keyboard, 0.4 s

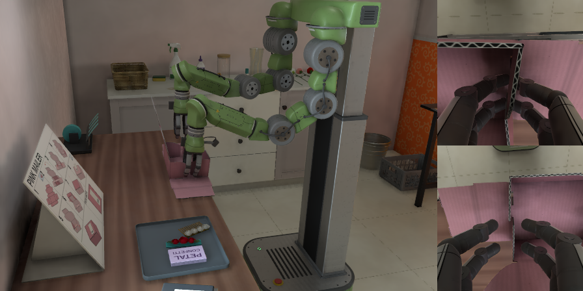R -144 571 1610, -4 100 -1, 20 0 -98, 30, tips 19 -23 146, 18 23 147, -18 23 147, -18 -22 147. L -94 652 1408, -13 99 -2, 20 0 -98, 0, tips 17 7 146, 18 -7 146, -18 -9 145, -18 4 144. Base. Camera 1475, 1 36 93, 100 -2 0

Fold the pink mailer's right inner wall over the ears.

R> a1 w26 k3 z10 thumb 0 -7 0 index 0 7 0 middle 0 7 0 ring 0 -8 0 L> d2 f4 k1 j4
